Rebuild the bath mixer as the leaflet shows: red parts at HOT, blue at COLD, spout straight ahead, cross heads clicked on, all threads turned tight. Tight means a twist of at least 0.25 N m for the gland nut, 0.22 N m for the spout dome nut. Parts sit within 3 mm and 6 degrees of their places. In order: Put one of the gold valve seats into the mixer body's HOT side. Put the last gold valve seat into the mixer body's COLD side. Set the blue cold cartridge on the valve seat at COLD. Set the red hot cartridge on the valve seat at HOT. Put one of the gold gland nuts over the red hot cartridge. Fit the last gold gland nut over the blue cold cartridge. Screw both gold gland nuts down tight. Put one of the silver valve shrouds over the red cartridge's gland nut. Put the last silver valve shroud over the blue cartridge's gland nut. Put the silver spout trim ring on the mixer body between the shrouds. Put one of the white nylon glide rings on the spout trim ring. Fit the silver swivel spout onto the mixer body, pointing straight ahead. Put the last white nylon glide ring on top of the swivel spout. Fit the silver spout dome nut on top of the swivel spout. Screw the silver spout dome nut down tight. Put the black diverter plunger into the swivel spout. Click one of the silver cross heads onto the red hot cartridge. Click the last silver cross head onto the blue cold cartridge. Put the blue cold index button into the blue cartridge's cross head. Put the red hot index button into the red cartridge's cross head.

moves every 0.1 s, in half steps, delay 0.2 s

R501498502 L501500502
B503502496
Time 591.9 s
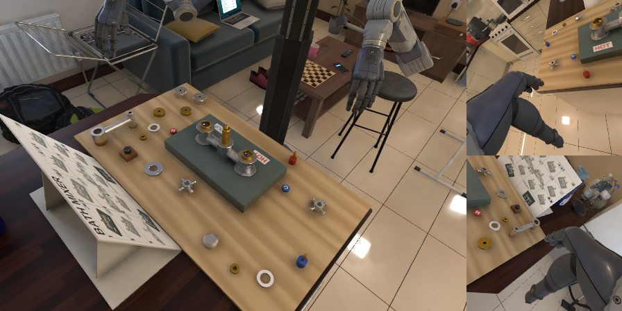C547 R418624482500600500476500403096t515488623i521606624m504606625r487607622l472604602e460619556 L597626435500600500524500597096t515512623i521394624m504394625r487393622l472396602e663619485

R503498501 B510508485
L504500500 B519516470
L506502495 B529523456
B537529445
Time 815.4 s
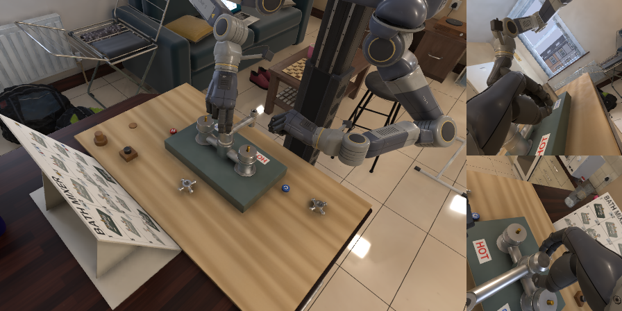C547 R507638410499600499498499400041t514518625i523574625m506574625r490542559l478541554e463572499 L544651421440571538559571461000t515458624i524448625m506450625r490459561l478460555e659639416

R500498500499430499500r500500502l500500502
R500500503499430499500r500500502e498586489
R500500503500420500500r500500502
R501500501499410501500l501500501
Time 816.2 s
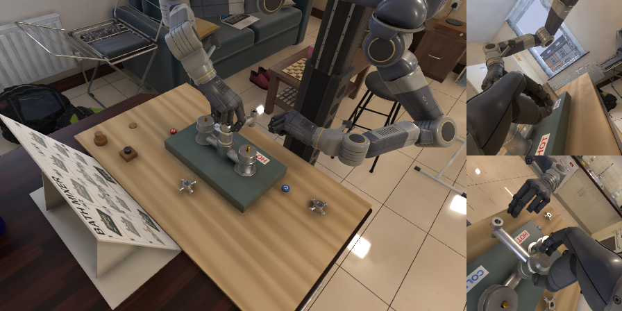C547 R507637410501600500593498463041t515518625i523575625m506575625r490540566l479540559e463596493 L544651421440571538559571461000t515458624i524448625m506450625r490459561l478460555e659639416

R500498503499448501500
hold
hold
R498500504500500503500
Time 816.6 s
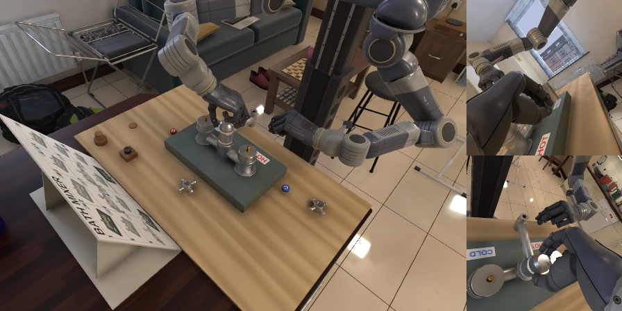C547 R507637409502600500599498513041t515518625i523575625m506575625r490540566l478539560e470595478 L544651420440570538559571462000t515458624i524448625m506450625r490459561l478460555e659639416

hold
R501498501t500505500i500495500m500496500 L498500504
R501498501500502500500 L488500511
Rt500505500i500495500m500496501 L477498516
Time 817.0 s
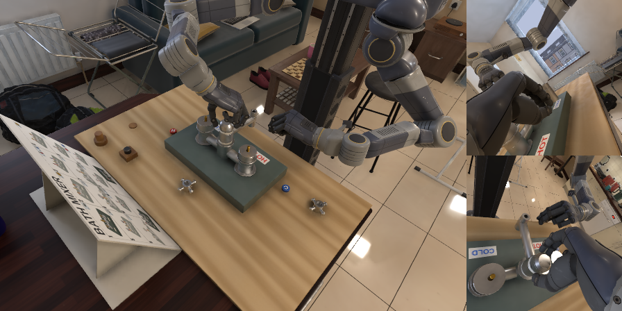C547 R507637410501600500599499513041t515518625i523575625m506575625r490540566l478539560e471595477 L544651421440571538559571461000t515458624i524448625m506450625r490459561l478460555e659639416

R500500503500504500500t500505500i501500500m500496500 L472498520
R500500503500504500500t500503500i500498500m500499500 L471498521
R500500503500504500500t500507498i499496499m500498498r500500498l501501498 L474498518
R500500503500510500500t501511497i499493498m500495498r500500497 L479500516
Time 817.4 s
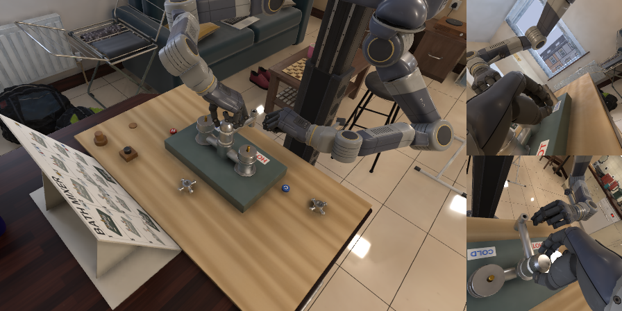C547 R507637409501600500599499511033t515523625i524571626m506571626r490540566l478539560e471595477 L539651424440571538559571461000t515458624i524448625m506450625r490459561l478460555e656641414

R500500503500532500500l501501497 L485500513
R500498503500556500500t501510498m500494499r500500497e472504555 L490498509
R500498503500582500500i499494499r500500497l501500498 L491498508e494498487
R500498503500598500500r500500497l500500498 L491498508e495496488
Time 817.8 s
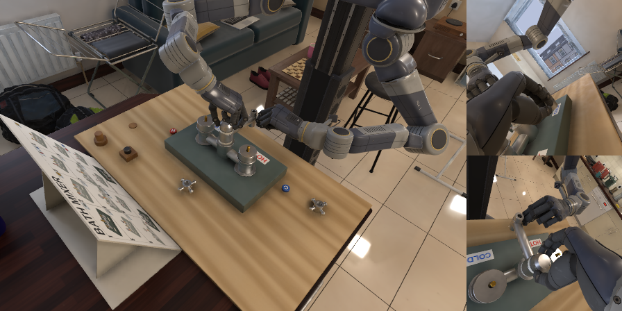C547 R507638409501600500600499493031t515524624i524570625m506571625r490540564l479540557e469596480 L535651426440571538559571461000t515458624i524448625m506450625r490459561l478460555e653642412

R500498503497600500500r500500497l500500498 Le496500496
R499498501497596500500e479452567 L500500503
R500498500499586499500t502510498m500494498r500501497l500501498
R500498500499576499500e499428523
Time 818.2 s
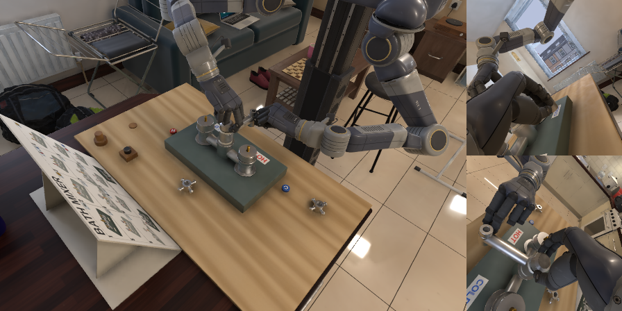C547 R507638410501600499572499430031t515525624i524570625m506571625r490540560l479540554e462593497 L533650427440571538559571461000t515458624i524448625m506450625r490459561l478460555e652642411

R500498500500572500500
R500498503500570500500r500501498l500501498e507454493
R500498503500570500500e510480478
R499498501500572500500
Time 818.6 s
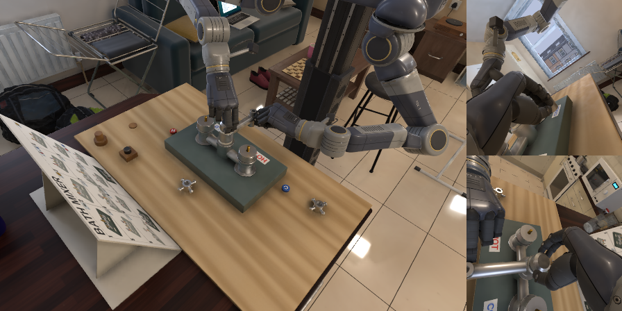C547 R507638409501600499522499402031t516524624i524570625m506570625r490541558l478541553e461578503 L533651427440571538559571461000t515458624i524448625m506450625r490459561l478460555e652642411

R499498501500580500500r500501499
R500500500500592500500
R500498500500600500500e540480410
R497498500500604500500
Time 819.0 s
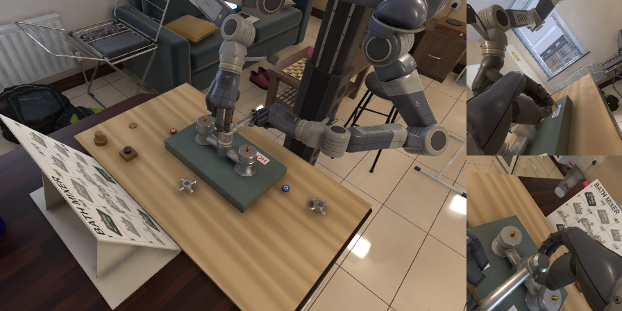C547 R507638410500600499465499406031t516524624i524570625m506570625r490542556l478542551e464574496 L533650427440571538559571461000t515458624i524448625m506450625r490459561l478460555e652642411

R499498501500598500500e553498409
R499498501501582501500t500512497m500497499r500501500
R499498501501556501500
R500498503500526500500
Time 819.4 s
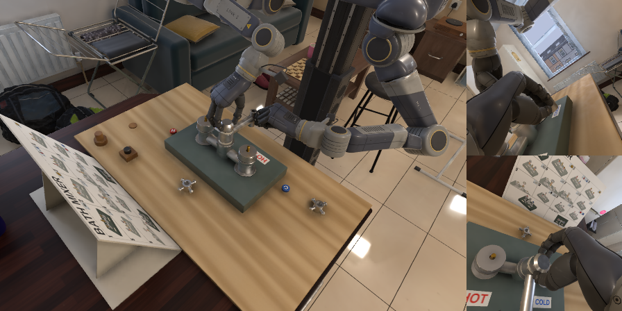C547 R507638409500600499411499454031t515523624i524569625m506569625r490542556l478542551e473572477 L533650427440571538559571461000t515458624i524448625m506450625r490459561l478460555e652642411

R498498504
Rt503513498i499496499
hold
hold
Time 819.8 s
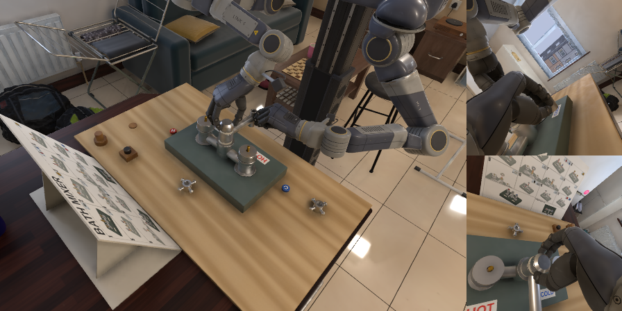C547 R507638409499600499405498470031t514523624i524568625m506569625r490543556l478542551e477573470 L533651427440571538559571462000t515458624i524448625m506450625r490459561l478460555e652642411

R497498503500498500500t502509498i499497499m500498499
R497498503500492500500t500503500i500499500m500499500
R497498503501470499500t500499500i500501500m500501500e485490525
R499500501501444499500t500498500i500502500m500502500
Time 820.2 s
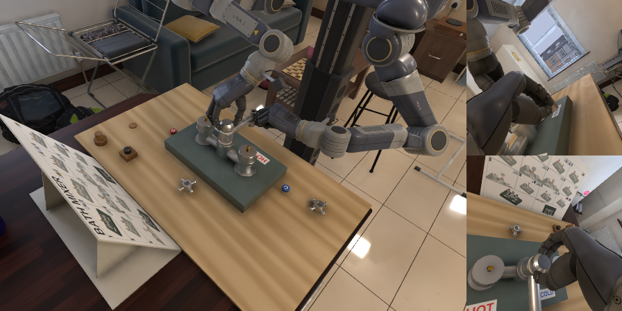C547 R507638409498600499405498469031t515523624i524569625m506570625r490543556l478542551e477573470 L533650427440570538559571462000t515458624i524448625m506450625r490459561l478460555e652642411

R498500504501418499500t499498499i500503500m500504500e454496571
R500500506499402499500t499498499i500503500m500503500e447500593
R500500506499400499500
R501500504500404500500i500502500e463502590
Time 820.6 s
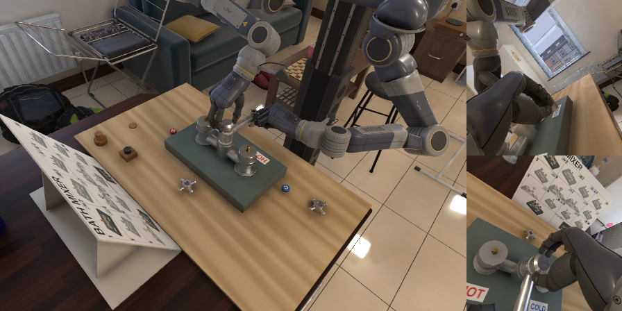C547 R507637409499600499430499429038t515519624i524572625m506572625r490543556l478542551e471571479 L533650427440570538559571462000t515458624i524448625m506450625r490459561l478460555e652642411

R503498503500412497500m500501500r500500503l500500503
R504498502500420497500r500497506l501498505e480516556
R503498500499426499500i500501500r500499504l501497505
R500496500496430498500r500498505l501498504
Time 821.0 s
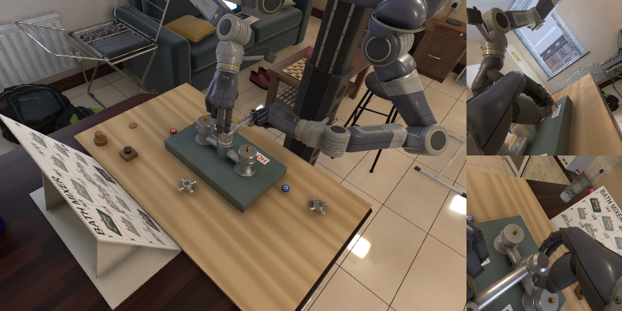C547 R507638410500600500490500400040t515518624i524574625m506574625r490543558l478542553e464572497 L533650427440571538559571461000t515458624i524448625m506450625r490459561l478460555e652642411

R501496501497430497500r500499505l500500503e488558514
R500498503499430499500t500501500r500498503l500500502e496548496
R500500500500424500500r500500502l500500502
R501498501500416500500e508560458
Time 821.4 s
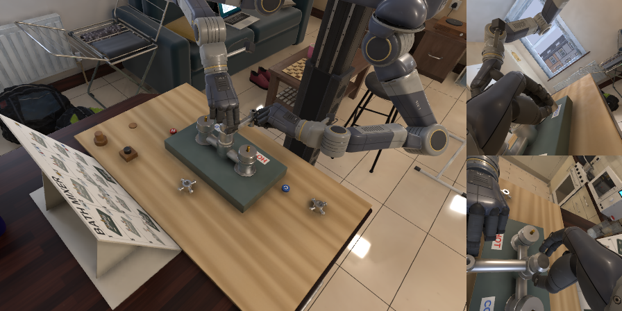C547 R507637409501600499542499409041t515518624i524575625m506574625r490540565l479539558e461581503 L533650427440571538559571461000t515458624i524448625m506450625r490459561l478460555e652642411

R501498501500408500500
R501500501499398501500e527526422
R501500501500396500500
R500498500500412500500e540496416
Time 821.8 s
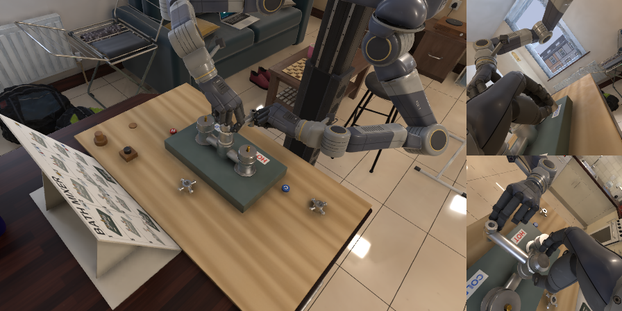C547 R507638409501600500589499454040t515519624i524575625m506574625r490540566l478539559e462592495 L533651427440571538559571461000t515458624i524448625m506450625r490459561l478460555e652642411

R501498501500434500500
R501498501499464501500
hold
hold
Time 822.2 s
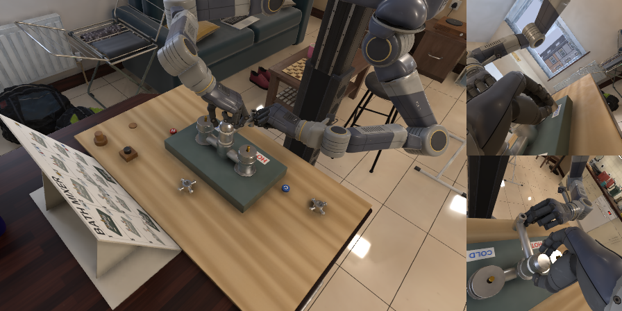C547 R507637409502600500599498511040t515519624i524575625m506574625r490540566l478539559e470593478 L533651427440571538559571462000t515458624i524448625m506450625r490459561l478460555e652642411

hold
R500500503
Rt500504500i500496500m500496500
hold
R501498504500502500500i500496500m500496500
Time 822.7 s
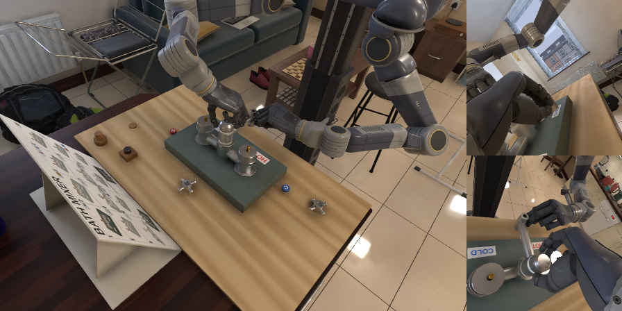C547 R507637409502600500599498513040t515519624i524575625m506574625r490540566l478539559e471593477 L533651427440571538559571462000t515458624i524448625m506450625r490459561l478460555e652642411

R500498503500504500500t500503500i500501500m500501500
Rt500500501i500499500m501500500
R500500503500504500500t501504500i500497500m500498500r500500499l500500499
R500500503500510500500t501508498i499494499m500495499r500500497l501500497
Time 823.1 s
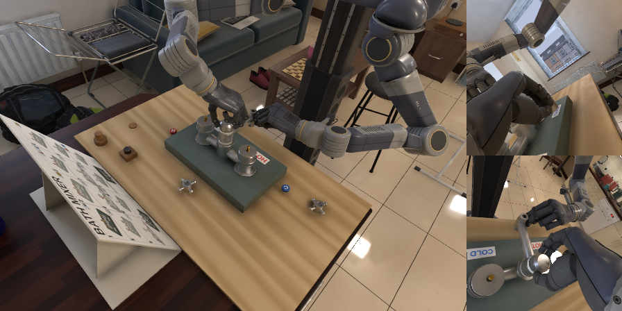C547 R507637409501600500599499511034t515523624i524572625m506572625r490540566l478539559e470593477 L533651427440571538559571462000t515458624i524448625m506450625r490459561l478460555e652642411

R500498503500532500500t501510498m500495499
R500498503500558500500t501511498i499493499m500493499r500500497e472502552
R498498504499582501500r500500497l501500498
R497498503499598501500l500500498e464484586
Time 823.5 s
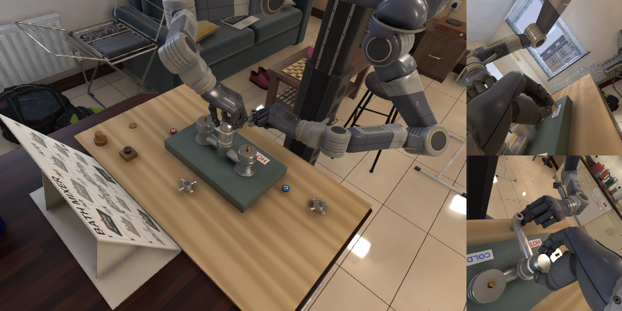C547 R507638409501600501600499494032t515524624i524571625m506570625r490540563l479539557e469593480 L533651427440570538559571462000t515458624i524448625m506450625r490459561l478460555e652642411

R497500503499600499500m500494498r500500497l500500498
R497500503499596499500r500500497l500500498e482444564
R497498503500584500500e493420544
R497500503500574500500r499501498l500501498
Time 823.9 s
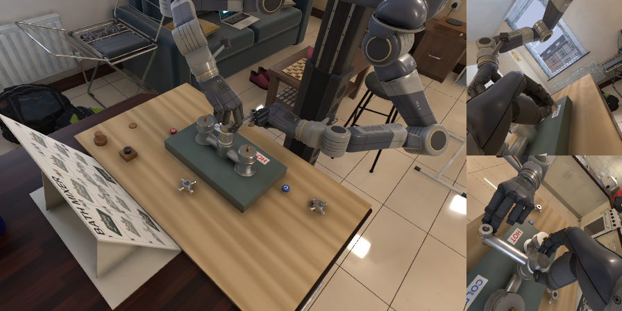C547 R507638409501600499571499430031t515524624i524571626m507570626r491540560l479539554e462590497 L533650427440571538559571461000t515458624i524448625m506450625r490459561l478460555e652642411

R497500503500570500500e514414506
R497498503499566501500
R498500504500566500500t500510498r500501499l500501499e515458484
R498500504500566500500e503510476
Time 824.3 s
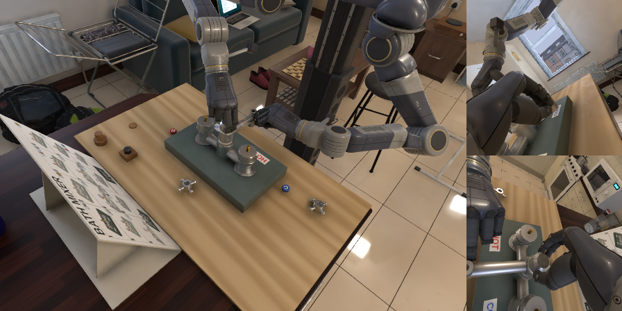C547 R507638410501600499523499403031t516524624i524571626m507570625r490541558l479540552e462573503 L533650427440571538559571462000t515458624i524448625m506450625r490459561l478460555e652642411

R497500503500572500500e498544462
R497500503501590501500r500501499l500501499e509540433
R497500503501604501500
R499498501499608501500e546496399
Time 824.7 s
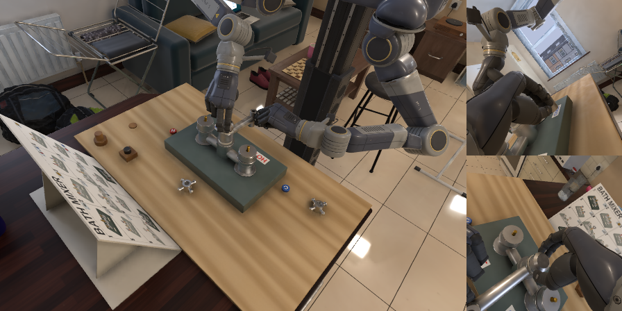C547 R507638410501600499471499404031t516524624i524571626m507570625r490541557l478541551e464571498 L533651427440571538559571461000t515458624i524448625m506450625r490459561l478460555e652642411

R498498504499602501500e553488407
R498498504501584501500e551488425
R497498503501560501500
R497498503501532501500
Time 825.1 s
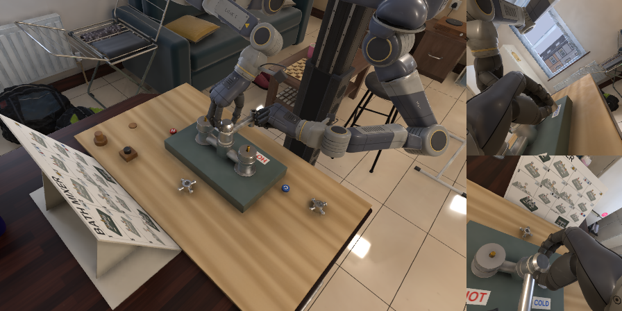C547 R507638410500600498413499451031t515523625i524570626m507569625r490542556l478542551e472573478 L533650427440570538559571461000t515458624i524448625m506450625r490459561l478460555e652642411

hold
hold
hold
R497498505500498500500t501507498i500497499m500498499r500501500
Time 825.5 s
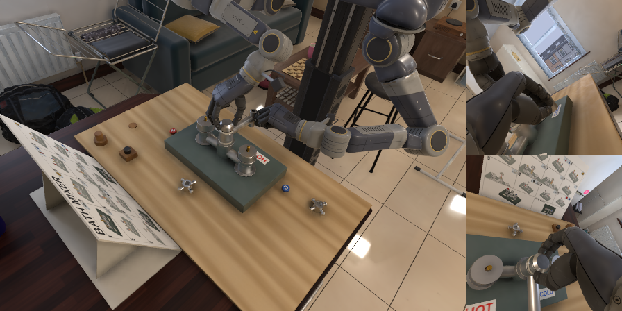C547 R507638410499600499405498470031t514523625i524569626m507568625r490542556l478542551e477573471 L533650427440571538559571462000t515458624i524448625m506450625r490459561l478460555e652642411

R496498504500492500500t500501500i500499500m500499500r500501500
R497498503500470500500t500499500i500501500m500501500r500499500e483488526
R497498503500444500500t499498500i500503500m500503500r500499500
R497500505501418499500t500498500i500504500m500505500e454494574
R498500504500400497500t500497500i500505500m500505500
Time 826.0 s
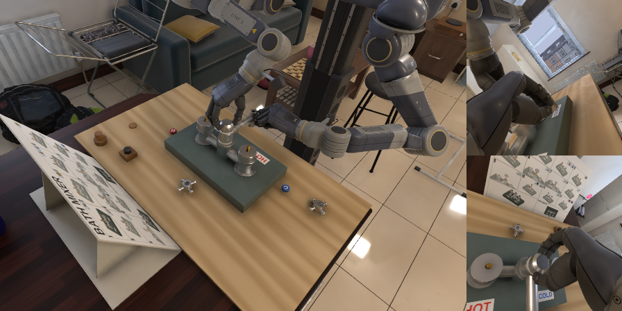C547 R507638409498600499408498461033t515520625i524569626m507569625r490543556l478542551e476572473 L533651427440570538559571462000t515458624i524448625m506450625r490459561l478460555e652642411

R500500503499398499500e452506599
R501500504499404499500t500499500r500498502l500499501e467500589
R503498503500412500500t500501500r500499506l501498505e478502568
R503496500499422499500r500499505l500498504
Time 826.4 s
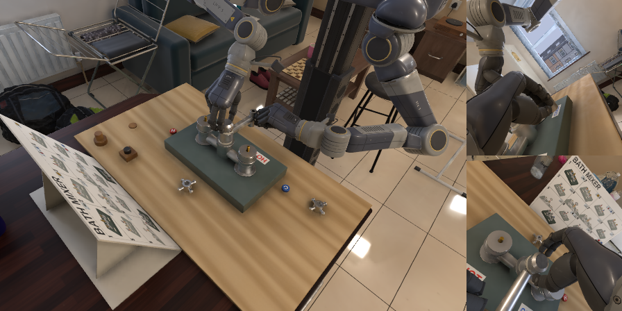C547 R506638410500600499452499412042t514518625i524575626m507574625r490542556l478542551e466572491 L533651427440571538559571462000t515458624i524448625m506450625r490459561l478460555e652642411

R501496499497428497500l501498506
R500496500496430498500t501501500r500500502
R499498501497430500500r500500502l501500504
R501498501499430499500r500500502l500500502e495586494
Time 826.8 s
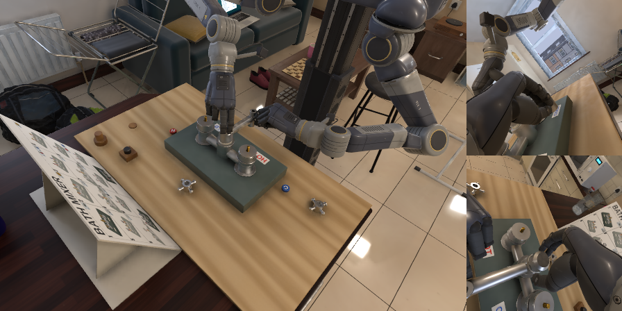C547 R506638410500600500511500401041t514518625i524575626m507574625r490540561l478539556e462575502 L533651427440571538559571461000t515458624i524448625m506450625r490459561l478460555e652642411

R501498501500424500500r500500502
R501500501500416500500r500500502
R503500500499408501500i500499500r500500502e519534437
R504500502499398501500
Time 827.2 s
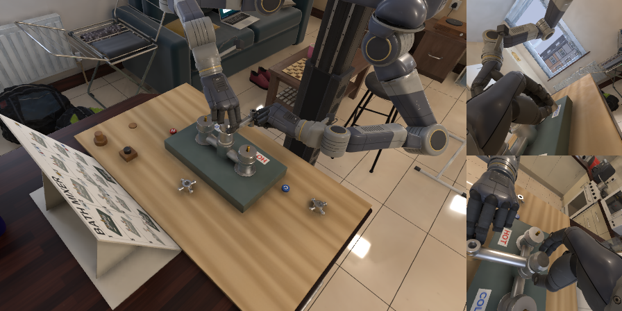C547 R506638410501600500561499420041t515519625i524575626m507574625r490540564l479539559e461591501 L533651427440571538559571461000t515458624i524448625m506450625r490459561l478460555e652642411

R503498503499398501500e536500408
R503498503500412500500
R501498501501432501500
R501500501500464503500
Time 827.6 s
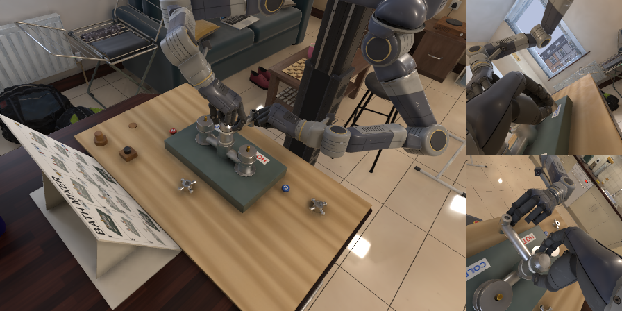C547 R507638410502600500598498482041t515519625i524575626m507575625r490540566l479539559e466596486 L533651427440571538559571462000t515458624i524448625m506450625r490459561l478460555e652642411

hold
hold
R498498504500500500500
hold
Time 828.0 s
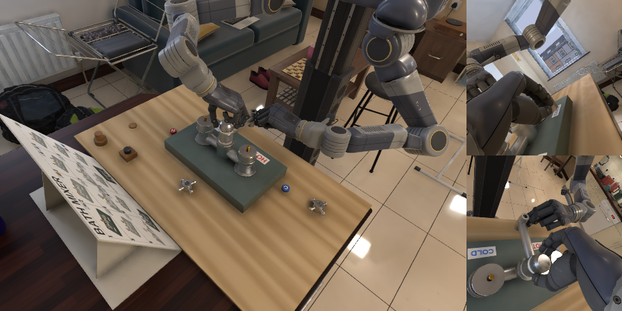C547 R507638409501600500599499513041t515519625i524575626m507575625r490540566l479539559e471595477 L533651427440571538559571462000t515458624i524448625m506450625r490459561l478460555e652642411

hold
hold
Rt500506500i500494500m500495500
R500500503500502500500
R500500503500504500500t500506500i500494500m500495500
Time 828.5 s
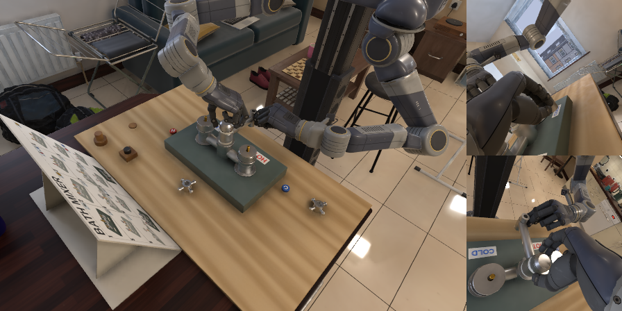C547 R507638409501600501599498513041t515519625i524575626m507575625r490540566l479539559e471595477 L533651427440571538559571462000t515458624i524448625m506450625r490459561l478460555e652642411

Rt500502500i500499500m500501500
R500500503499504501500t500505499i499497499m500498499
R500500503500508500500t501509498i499495499m499495499r500500498l500501498
R500500503500530500500t501510497i499494498m499494498r500500497l501500497e484502527
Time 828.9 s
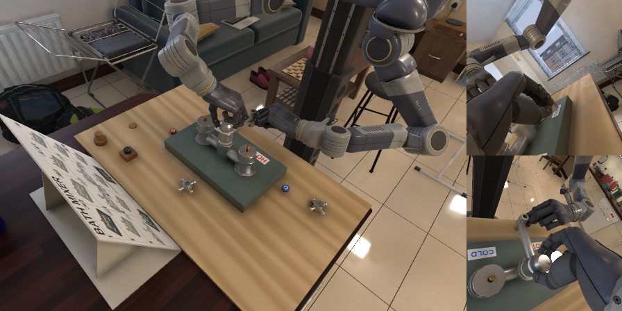C547 R507638410502600501599498511033t515523625i524570626m507572626r490540566l479539559e471595477 L533650427440571538559571462000t515458624i524448625m506450625r490459561l478460555e652642411

R500498503500554500500t501507498i499495499m500495499l501501497
R500498503500580500500t501508498i499495499r500500497l501501498e465502575
R500498503500598500500t501509498i499494499m500495499r500500497l500500498
R500498503499602501500t501510498l500500498e470484583
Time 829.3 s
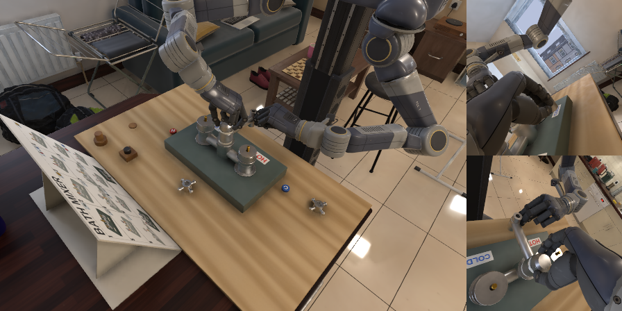C547 R507638410501600501599499489031t515525624i524570625m506572625r490540563l479539557e467596483 L533651427440570538559571462000t515458624i524448625m506450625r490459561l478460555e652642411

R500498503497598500500t501511498i499493499m500494498r500500497l500500498e478450568
R500498503499586499500l500501498
R500498503499576499500r500501497l500501498e497430527
R501498501500572500500l500501498
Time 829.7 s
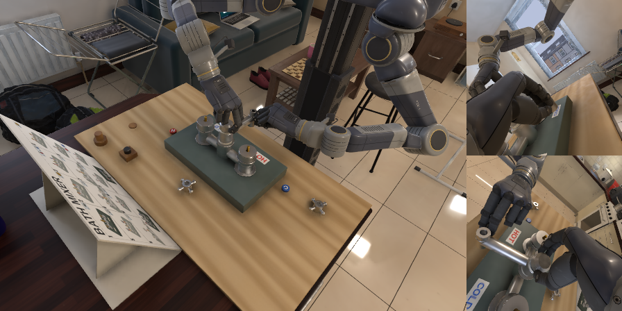C547 R507638410501600500566499425031t515525624i524570626m506572625r491540560l479540554e461591500 L533651427440571538559571461000t515458624i524448625m506450625r490459561l478460555e652642411

R500498503500570500500e509448492
R500500503500570500500r499501499l500501499e510476478
R500500503500572500500
R500500503500578500500
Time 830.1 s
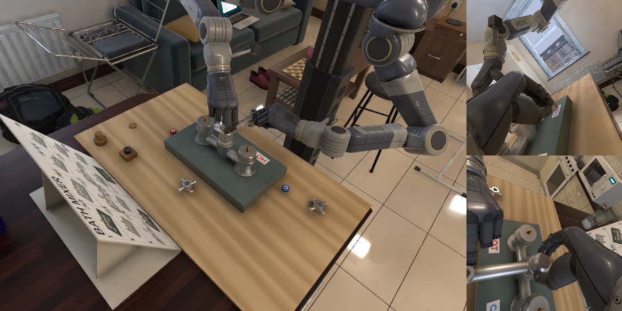C547 R507638410501600499517499401031t515525624i524570626m507572625r491541557l478541552e461577503 L533651427440571538559571462000t515458624i524448625m506450625r490459561l478460555e652642411

R500500500500588500500r500501499e526474431
R500500500500596500500
R500498500500602500500e549490402
R499498501500600500500
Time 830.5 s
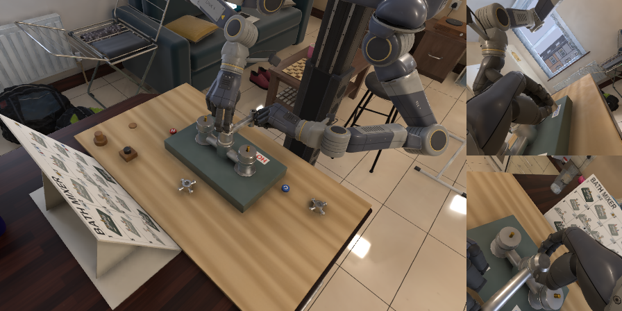C547 R507638409501600499459499409031t515525624i524569626m507571625r490542556l478542551e465572492 L533651427440571538559571462000t515458624i524448625m506450625r490459561l478460555e652642411

R499498501501584501500
R499498501501560501500e537504448
R498498504500532500500
R498498504t503512497r500501500
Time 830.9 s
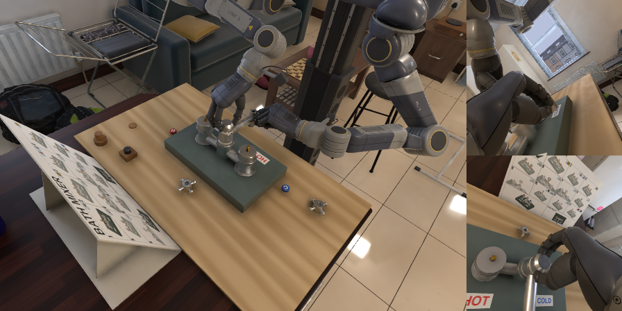C547 R507638409499600498410499457031t515524624i524568626m507571625r490542556l478542551e475573473 L533651427440570538559571462000t515458624i524448625m506450625r490459561l478460555e652642411

hold
hold
R500498503500498500500t501507499i499497499m500498499
R500498503500492500500t500501500i500499500m500499500
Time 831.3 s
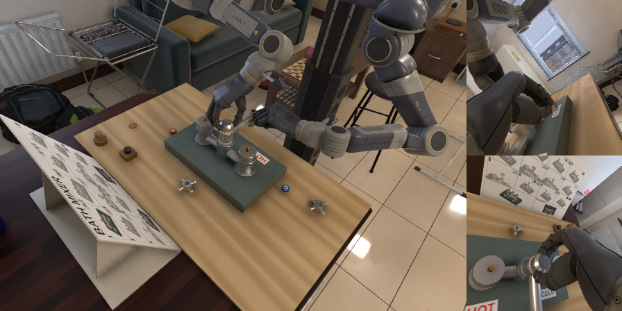C547 R507638409499600498405498470031t515524624i524568626m507570625r490543556l478542551e477572470 L533650427440571538559571461000t515458624i524448625m506450625r490459561l478460555e652642411

R500498503500470500500t499499500i500501500m500501500
R500498503500444500500t499498500i500503500m500503500e468492545
R500500506500420500500t499497500i500504500m500504500
R500500506500402500500t499497500i500504500e447498593
